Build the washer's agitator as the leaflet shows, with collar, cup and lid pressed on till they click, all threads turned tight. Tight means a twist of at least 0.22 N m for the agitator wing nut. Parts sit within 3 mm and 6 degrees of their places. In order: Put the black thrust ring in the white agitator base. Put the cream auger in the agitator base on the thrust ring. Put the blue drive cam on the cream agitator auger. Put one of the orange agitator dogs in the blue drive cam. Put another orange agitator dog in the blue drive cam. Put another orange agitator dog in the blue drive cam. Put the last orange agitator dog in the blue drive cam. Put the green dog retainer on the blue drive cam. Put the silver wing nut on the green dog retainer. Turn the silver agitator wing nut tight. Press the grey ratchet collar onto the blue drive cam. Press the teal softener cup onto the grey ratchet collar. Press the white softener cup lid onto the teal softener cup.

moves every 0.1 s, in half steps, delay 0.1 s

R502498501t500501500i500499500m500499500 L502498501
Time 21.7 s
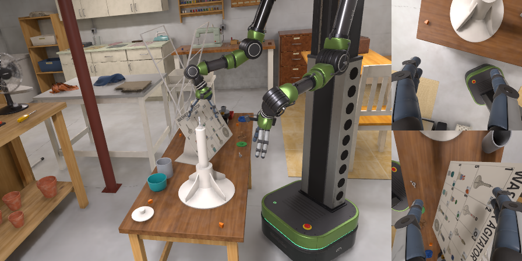C524 R494646629486598488401487507126t500425646i512574647m488574647e566570659 L549646524473596498504503600126t500575645i512426647m488426647e632574557

R504488508494504504500t500509500i500491500m500491500 L523482489497492503500
R507472517488512511500t500512500i500488500m500488500 L555454470493480508500
R514458528480520514500t500511500i500489500m500489500 L584430453491468514500
R517446536475526517500t500510499i500490499m500490499 L603414447488462517500
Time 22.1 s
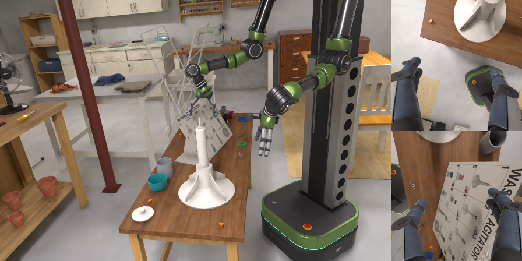C524 R494645630483597485402485511112t500435646i512564647m488564647e568571661 L553643522472596495498505600126t500575645i512426647m488426647e635575558

R517442542473528518500t500505500i500499500m500499500 L609408442487458519500
R513442543473528518500t500511501i500492501m500492501 L609408440485458518500
R508446545473528518500t500503500i500497500m500497500 L607408440488456517500
R503450546473528516500t500504500 L607410440486458516500
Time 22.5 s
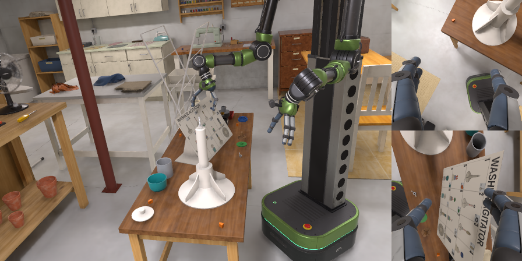C524 R496636636471592474406479528095t500444646i512557647m488557647e580575666 L569629513465592482476510597126t500575645i512426647m488426647e650577568

R501454547473528516500t500500499i500498499m500498499 L608410438486456516500
R501460547473528516500t500513500i500491500m500491500 L608408438485458518500
R499466546473528518500t500529497i500479500m500479500 L608408438485456518500
R497472546475528519500t500498500i500501500m500501500 L609408440485456518500
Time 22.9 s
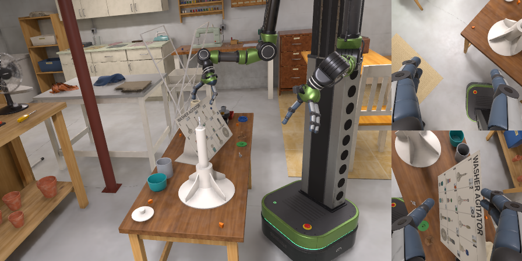C524 R496629643460585467414477545082t500451646i512550647m488550647e589577669 L585615503462586467454513588126t500575645i512426647m488426647e658577578

R493478544475530519500i500506500m500506500 L609408440486456516500
R491486544476530519500 L607408440486458516500
R489490543476532519500i500505499m500505499 L606410437486458516500
R489494543478532520500 L606410437486458516500
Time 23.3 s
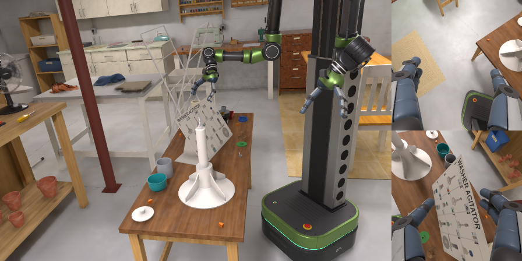C524 R494625650446576463424476561087t500447646i512552647m488552647e596577670 L602600493464580452434514574126t500575645i512426647m488426647e658576586

R489496543478532520500 L608410438486456516500
R489498545478532520500 L607408440488456517500
R487500544478532520500 L607408440487456519500
R487502544478532520500 L607410440485456518500
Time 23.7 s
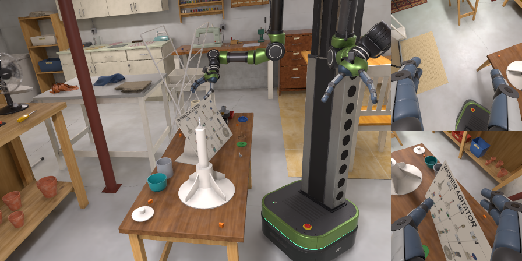C524 R492624657433565465439477576090t500446646i512553646m488553646e601577669 L619586483469573439417511555126t500575645i512426647m488426647e655576587

R485502543480532521500 L606410437486456516500
R485504543480532521500 L606410439486458516500
R488504536483526518500 L587426450489466513500
L557452469493478508500
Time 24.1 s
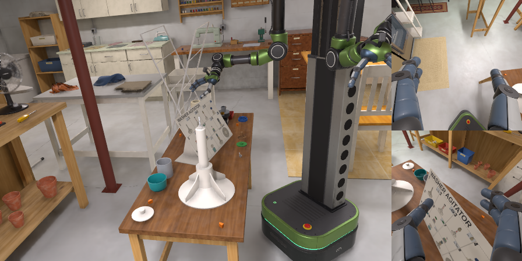C524 R489625663421554470455481587090t500446646i512553646m488553646e605577668 L635572474478566428406506534126t500575645i512426647m488426647e652577582

R498500512
hold
hold
hold
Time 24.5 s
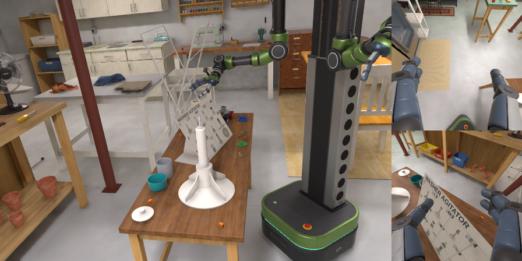C524 R488625665418550473460483590090t500446646i512553646m488553646e606577667 L641568471481564425404504528126t500575645i512426647m488426647e652577579

hold
hold
hold
R504498501 L504500501
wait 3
B501499499
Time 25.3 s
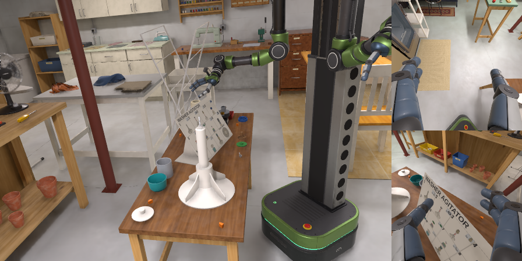C524 R488625666418550473460483590090t500446646i512553646m488553646e606577667 L641568471481564425404504528126t500575645i512426647m488426647e652577579

B504494493
B509485482
B515473469
B521463457
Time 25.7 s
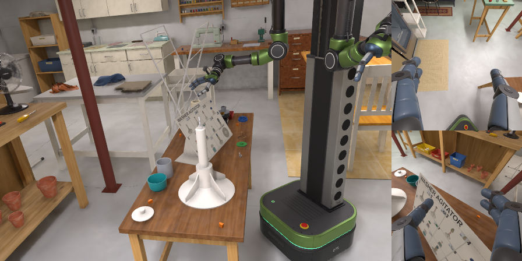C524 R487624672417549476463482591090t500446646i512553646m488553646e604577669 L633568472478564426405503531126t500575645i512426647m488426647e648577580

B526454447
B529447440
B531443435
B532441432
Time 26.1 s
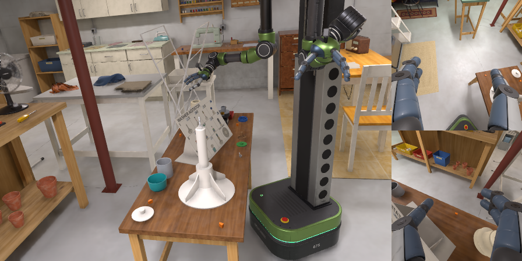C524 R475625710414550489478483596090t500446646i512553646m488553646e593577687 L588568490467564430411504546126t500575645i512426647m488426647e624577592

B532441431
B531442434
B528447439
B525454447
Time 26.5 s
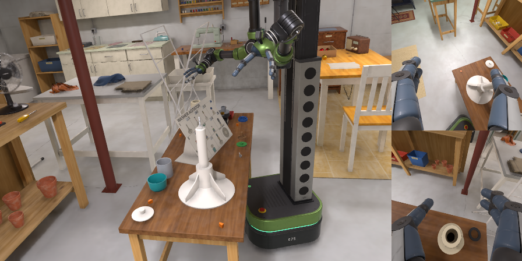C524 R471625758414550506496483598090t500446646i512553646m488553646e582577711 L539568520454564438422504562126t500575645i512426647m488426647e594577613

L505498498499500502500 B521462456
B517472467
B510483479
B504493491
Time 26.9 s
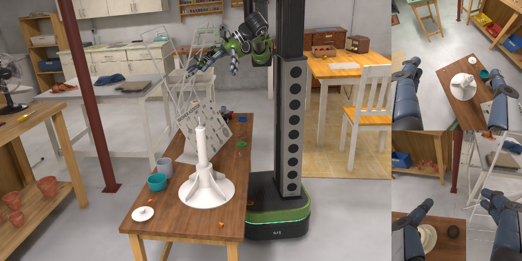C524 R473625788415550516508483598090t500446646i512553646m488553646e578577729 L513567543447563443429505571126t500575645i512426647m488426647e576577630

L506504489
hold
hold
hold
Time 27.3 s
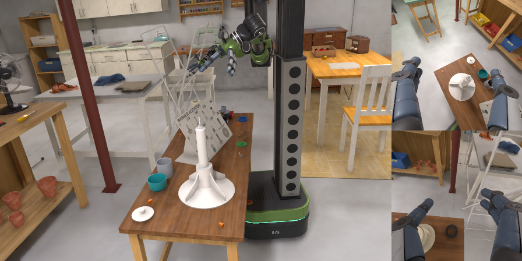C524 R475624788415550517509482598090t500446646i512553646m488553646e578577731 L512568543447563444430504571126t500575645i512426647m488426647e575577632

hold
hold
hold
hold
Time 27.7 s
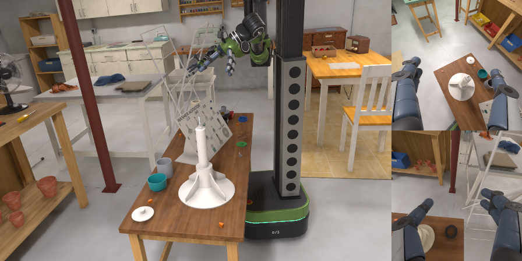C524 R474625789415550517509483598090t500446646i512553646m488553646e578577732 L511567544447563444430504571126t500575645i512426647m488426647e575577632

hold
R503502499 L503504499
R502512501e500514500 L502512501e500514500
R501528503e500528500 L501526503e500528500
